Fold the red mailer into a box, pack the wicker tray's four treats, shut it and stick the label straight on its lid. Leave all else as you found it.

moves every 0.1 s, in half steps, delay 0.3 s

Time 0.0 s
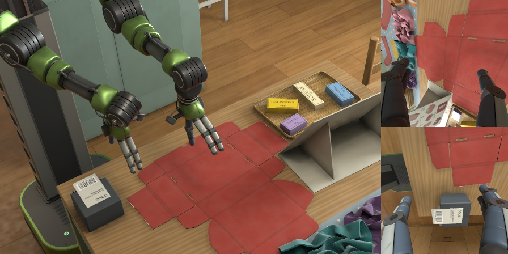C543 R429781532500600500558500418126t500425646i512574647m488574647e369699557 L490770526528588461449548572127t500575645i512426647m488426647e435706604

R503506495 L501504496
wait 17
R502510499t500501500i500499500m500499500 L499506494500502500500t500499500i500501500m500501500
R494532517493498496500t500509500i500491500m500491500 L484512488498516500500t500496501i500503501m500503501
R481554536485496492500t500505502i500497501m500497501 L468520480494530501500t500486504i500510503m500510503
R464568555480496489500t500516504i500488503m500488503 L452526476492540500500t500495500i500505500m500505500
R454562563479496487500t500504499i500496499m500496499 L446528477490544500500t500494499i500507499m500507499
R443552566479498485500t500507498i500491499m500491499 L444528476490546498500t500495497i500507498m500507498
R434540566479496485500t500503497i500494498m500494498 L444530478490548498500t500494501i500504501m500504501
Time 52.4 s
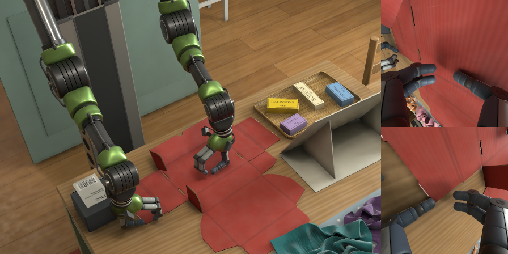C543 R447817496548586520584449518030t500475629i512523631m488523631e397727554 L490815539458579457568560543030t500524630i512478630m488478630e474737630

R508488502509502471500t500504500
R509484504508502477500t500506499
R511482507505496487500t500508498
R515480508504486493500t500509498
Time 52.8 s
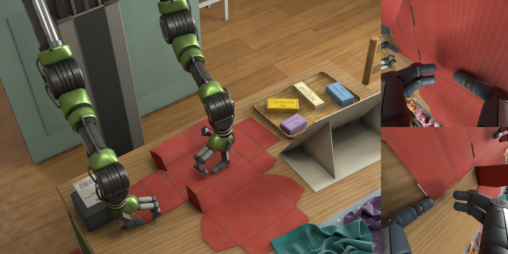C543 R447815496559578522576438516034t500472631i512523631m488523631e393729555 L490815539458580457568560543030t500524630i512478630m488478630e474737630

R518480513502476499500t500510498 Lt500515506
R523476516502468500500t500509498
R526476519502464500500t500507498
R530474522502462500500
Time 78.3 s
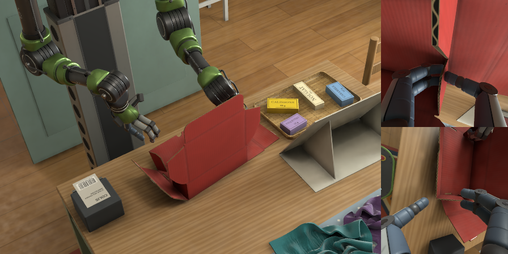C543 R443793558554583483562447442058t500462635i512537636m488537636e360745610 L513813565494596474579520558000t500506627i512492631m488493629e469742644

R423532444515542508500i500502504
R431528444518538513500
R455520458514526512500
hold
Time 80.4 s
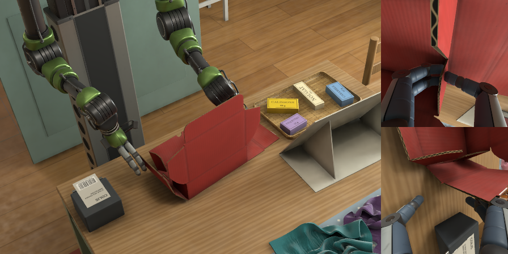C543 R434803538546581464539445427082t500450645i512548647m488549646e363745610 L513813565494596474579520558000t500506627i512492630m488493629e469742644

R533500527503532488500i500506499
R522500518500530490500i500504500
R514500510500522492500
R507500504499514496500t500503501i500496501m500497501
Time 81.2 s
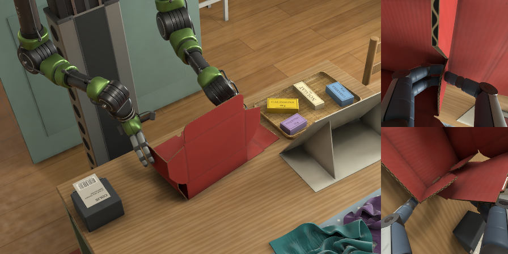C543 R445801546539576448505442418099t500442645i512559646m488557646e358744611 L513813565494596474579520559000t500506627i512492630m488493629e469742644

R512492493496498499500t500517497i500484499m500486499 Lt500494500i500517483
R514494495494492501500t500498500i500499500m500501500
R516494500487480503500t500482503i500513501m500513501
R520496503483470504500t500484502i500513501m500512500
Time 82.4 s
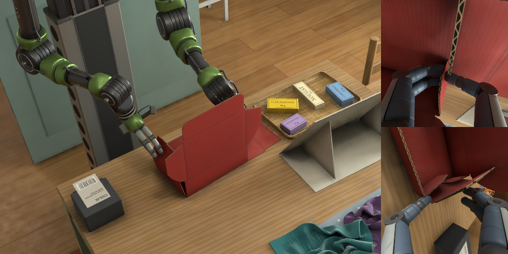C543 R450797547553568450530429436058t500466643i512542647m488540646e357744611 L513813565494596474578520559000t500507628i512492630m488493629e469742644

R528522495489458512500t500501499i500493498m500497498
R526520496489466510500t500501500i500493498m500497499
R520516495493478504500t500497500i500497498m500501498
Rt500496500i500500499
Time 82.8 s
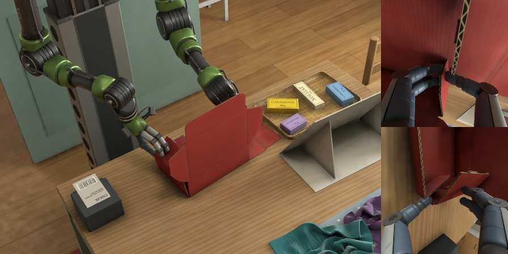C543 R453798547559569458546428448055t500467641i512541646m488537646e360745609 L514813565495596474578520559000t500507628i512492630m488494629e470742644

R507510498 Lt500492499m500507497
R505510497500500500500t500497500i500500499
hold
Rt500498500m500500499
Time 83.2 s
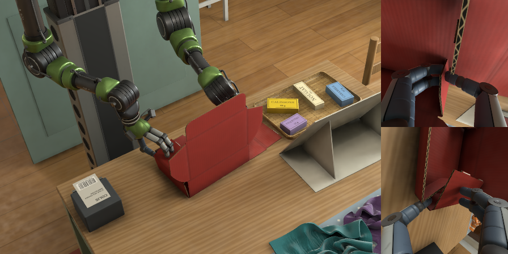C543 R456799547563570466558429461052t500467640i512537644m488536643e363745607 L514813565494597474578520559000t500507628i512492630m488494629e470742644

Ri500499499
hold
Rt500499499 Lm500508496
R502504499502502500500 L496518501t500487495i500521480m500512494
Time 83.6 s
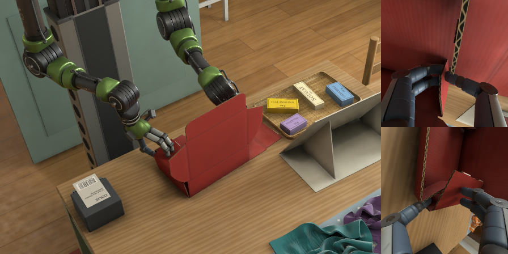C543 R456799547563570466558429461054t500466640i512538643m488537643e363745607 L514813565494597474578520559000t500507628i512492630m488494629e470742644

R501500496502506500500m500500499 L494518501t500487494i500521479
R499496496504510501500i500498499 L492520498
R495494495504510499500
R493494496504510499500 L490520498
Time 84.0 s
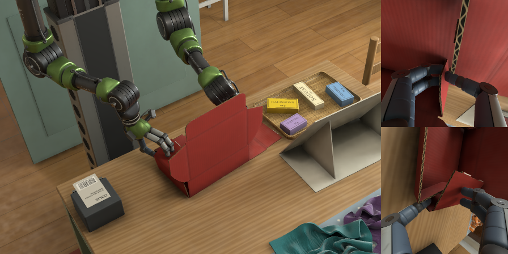C543 R456799547563570466558429461054t500466639i512538642m488536642e363745607 L514813565494597474578520559000t500507628i512492630m488494629e470742644

R489496495504512499500t500497502i500501501m500503501
R487500495506512501500t500492505i500505504m500506504 L490522498
R485502494506512501500t500493504i500504502m500505502 L490522498
R483504494506510501500t500489506i500508505m500507504
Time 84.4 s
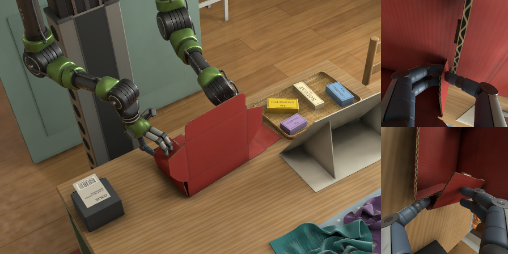C543 R456798546561570464556429457056t500464639i512538641m488536641e363745607 L514813565495597475578520559000t500507628i512492630m488494629e469742644

R481504493504510499500t500493504i500504504m500502502 L492522498
R478506490508516500500t500490503i500508504m500506502
R472506489513522499500t500497501i500504502m500502501 Lt500482486i500516490m500513491
R463510485516530500500t500497500i500506501m500505501
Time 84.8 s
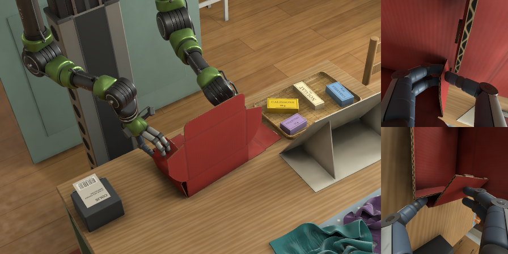C543 R453797546559571462552431450069t500457644i512543644m488542644e362745608 L513813564495597474578520559000t500507627i512492630m488494629e469742643

R451514482520534501500t500498499i500506499
R447516481520534501500t500500499i500501499
R451514482518530500500t500502500i500498499m500499500
R460514486515524499500t500501500i500502500m500499500
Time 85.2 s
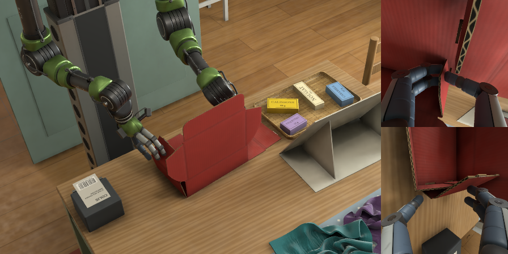C543 R448798545555573460545434441083t500449646i512552648m488547647e361745609 L513814564494597475578520559000t500506627i512491630m488494629e469742643

R467512490510518500500t500511500i500494501m500491500
R471512493508514500500t500521498i500486500m500483499
R475510494508512500500t500502499i500497499m500497499 Lt500484488i500518489
R477510494508512500500t500499497i500494498m500500497
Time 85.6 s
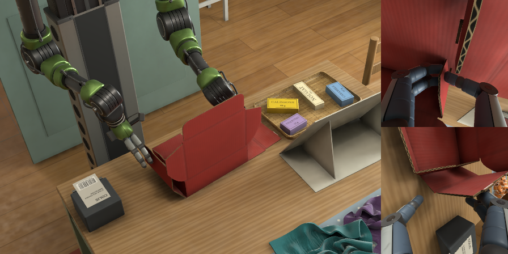C543 R440799542548578459535440427085t500449646i512553647m488549647e360744612 L513814564494597475578520559000t500506626i512491630m488494628e469742643

R481508495508512500500t500494499i500500499m500504499
R484506496508512500500t500509499i500490500m500494500
R488502497508512500500t500502496i500496496m500499496
R492502498506508499500t500508499i500491500m500494499
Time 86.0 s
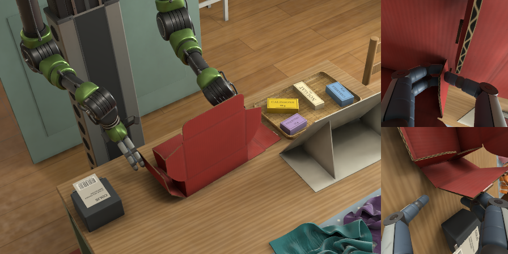C543 R434801541544580459527445421068t500458645i512547647m488540646e360744613 L513814564494597475578520559000t500506626i512491630m488494628e469742643

Rt500495499i500502499m500504499
R500504498502502500500t500502499i500498499m500499499
Rt500512496i500490497m500491498
Rt500498499i500501498m500501499
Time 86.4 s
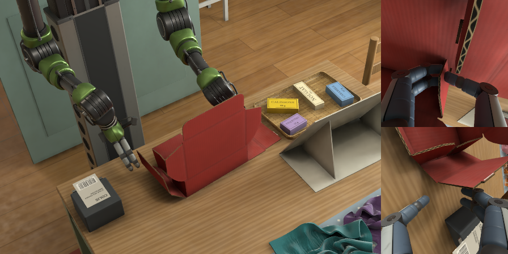C543 R431801541541582460522448417059t500462642i512539644m488537643e360744614 L513814564494597475578520559000t500506626i512491630m488494628e469742643

Rt500504498i500497499m500497499 Lt500484489i500518488m500514493
Rt500490500i500506498m500506499
Rt500494499
R499502498i500504498
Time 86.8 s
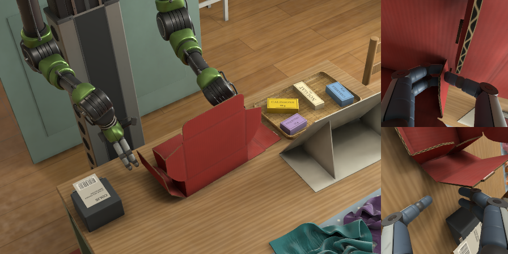C543 R431801541541582460521449417048t500469640i512534643m488533642e360744614 L513814564494597475578520559000t500506626i512491630m488494628e469742643

Rm500502499
hold
hold
R516504502491488502500t500498502i500502502m500502502
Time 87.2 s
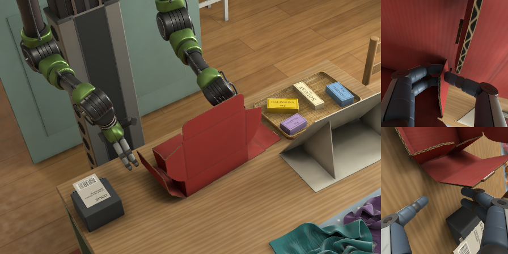C543 R431801541541582460521449417062t500460640i512539641m488539641e360744614 L513814564494597475578520559000t500506626i512491630m488494628e469742643

R529504507483476502500t500496505i500504505m500505505
R538502511479478501500t500495506i500505506m500505506
R539500516484492498500t500497504i500503504m500503504 Li500519487
R540500520493512494500t500496502i500504502m500504502
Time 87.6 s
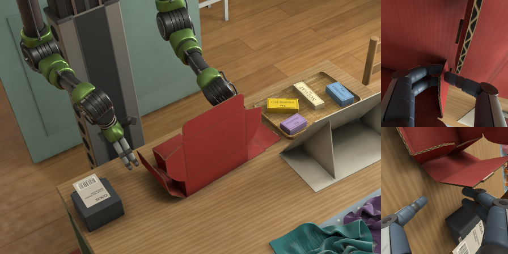C543 R432801541542581459524447419065t500458640i512541642m488540642e360744614 L513814564494597475578520559000t500506626i512491630m488494628e469742643

R543500525500526492500m500503500
R547500528504534491500t500495500i500506500m500505500
R546500530507538489500t500496500i500506500
R539500526507538489500t500494500i500508500m500505500
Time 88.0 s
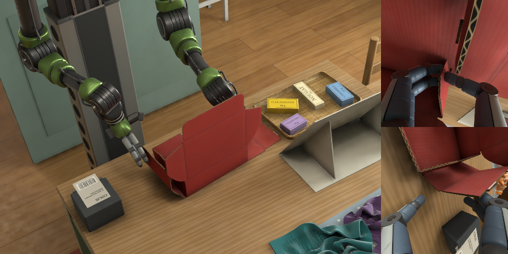C543 R438800545544577454525440424076t500453645i512546647m488546647e357744614 L513814564494597475578520559000t500506626i512491630m488494628e469742643

R530500520507536489500t500498500i500505500m500502500
R521500513502524492500i500503499
R517500506497512495500t500503500i500503499m500497500
R516498502495502497500t500509500i500494500m500493500
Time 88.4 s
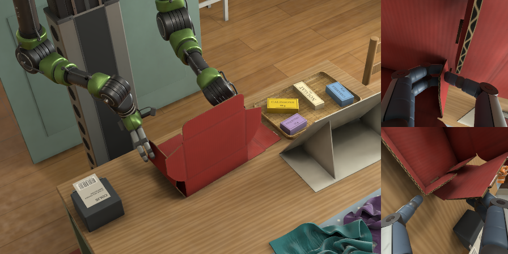C543 R445799550537576447504442419088t500448646i512553647m488551647e356744612 L513814564494597475578520559000t500506626i512491630m488494628e469742643

R517494496492498498500t500519499i500485501m500485500
R515494496490492500500t500528496i500476500m500479498
R515494496487486501500t500532493i500472498m500476497 Lt500484490i500519486
R515498499485478503500t500519496i500482498m500486498
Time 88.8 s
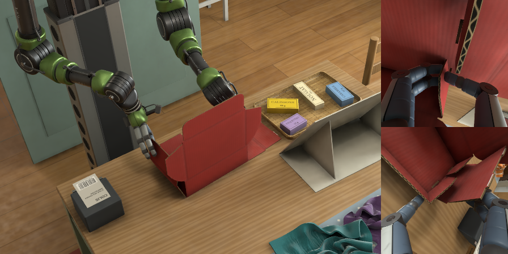C543 R448798551535574443496441420081t500452646i512554646m488547647e355744611 L513814564494597475578520559000t500506626i512491630m488494628e469742643

R515500499483470504500t500510495i500485497m500490495
R516504500482466506500t500497498i500494499m500498496
R519506498484464506500t500492500i500500499m500503497
R521510499487462509500t500505488i500489481m500490485
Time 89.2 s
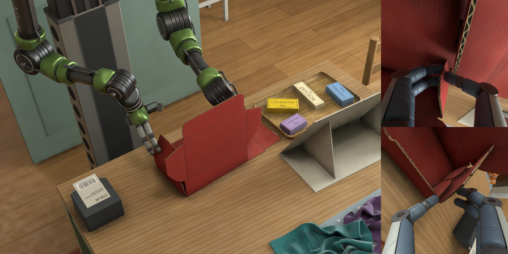C543 R450797551539571441502436424030t500481641i512530646m488525645e355744610 L513814564494597475578520559000t500506626i512491630m488494628e469742643

R519514496489462510500t500506488i500491483m500492487
R519514496491462510500t500505490i500495488m500495491
R517516496493464513500t500504498i500496499m500496500
R517516496493464513500t500499504i500500505m500501504
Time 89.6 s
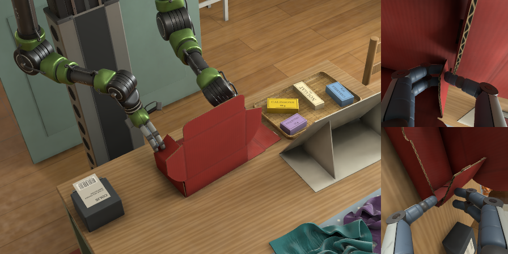C543 R453797551550567444521428433023t500480635i512522637m488518634e355744610 L512813564494597475578520559000t500506626i512491630m488494628e469742643

R517516496493464513500t500496506i500502506m500503504
R514516495t500492505i500505504m500506502
R512516495497486503500t500490504i500506502m500506501 Li500519485m500513494
Rt500489504i500506501m500506500
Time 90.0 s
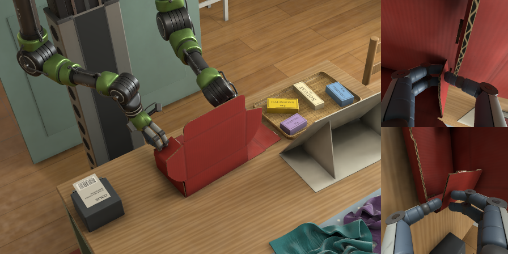C543 R456798552557567453539427444013t500487629i512519632m488514632e358744609 L512813564494597475578520559000t500506627i512491630m488494628e469742643

Rt500480502i500510498m500510499
Rt500473502i500514498m500513499
Rt500471501i500512497m500510498
Rt500472502i500509498
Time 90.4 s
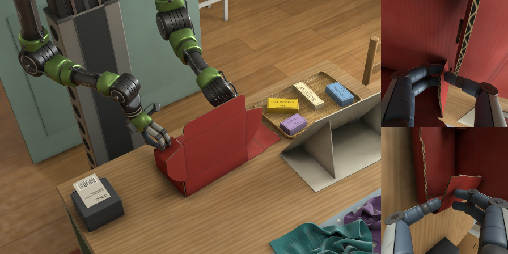C543 R457798552559568457546428449022t500485629i512526635m488521633e360745608 L512813564494597475578520559000t500506627i512491630m488494629e470742643

Rt500474502i500503498
Rt500476503i500500499
Rt500480504i500497500
Rt500482503i500495500
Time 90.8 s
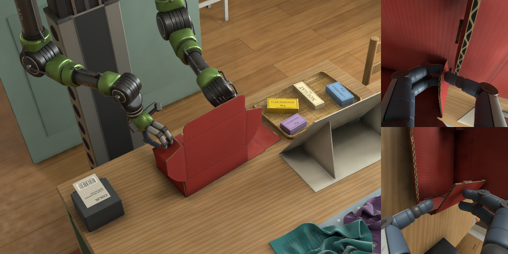C543 R457797552559569458547428448049t500469625i512540632m488532631e361745607 L513813564494597475578520559000t500506627i512491630m488494629e470742643

Rt500483503i500493501
Rt500485503i500493501
R507520487i500493500
Rt500488502i500493500
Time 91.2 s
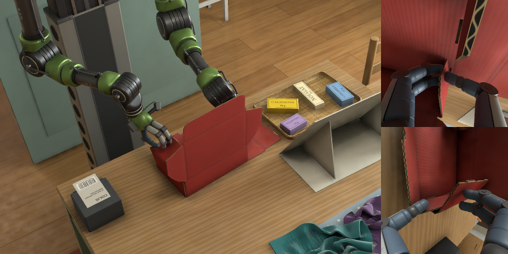C543 R457798553558570458547430447056t500463629i512539632m488533631e360745608 L513813564494597475578520559000t500506627i512491630m488494629e470742643

Rt500490502
R505518487499504498500t500502501m500498500
R501506486510510502500t500509499i500496499m500497499
R497496487520518509500
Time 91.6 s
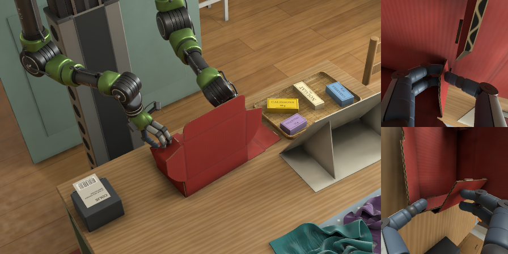C543 R457798553557571459547430447056t500461630i512534632m488533631e361745607 L513813564494597475578520559000t500506627i512491630m488494629e470742643

R493486488528522513500t500508498m500498499 Lt500485491i500520484
R489482495532524514500t500504498i500498499m500498499
R487488501530522513500t500500501i500499499m500500501 Lt500483487i500517490m500514492
R489494502524518510500t500496501i500502499m500503501
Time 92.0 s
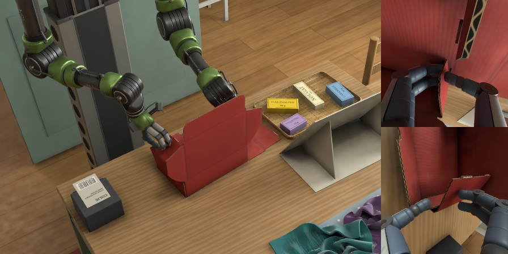C543 R456797551552576461546436438045t500468630i512531631m488530630e363745606 L513814564494597475578520559000t500506626i512491630m488494629e470742643

R491498502517512508500i500503500
R491498502511506505500t500495504i500506504m500505504
R491498504508504502500i500504504
R491498504506504501500t500495507i500505507m500505507
